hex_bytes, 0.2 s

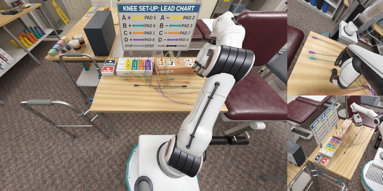R 408 509 568, 4 97 23, -38 23 -90, 3, tips 24 49 154, 25 85 157, 9 62 105, -14 57 94, -31 55 84. Base. Head 0 54. Camera 625, 0 81 58, 100 0 0

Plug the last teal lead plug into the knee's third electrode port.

8F98408417AA93E6C9FA2800800800800800800800800800800800800800800800800800800800800
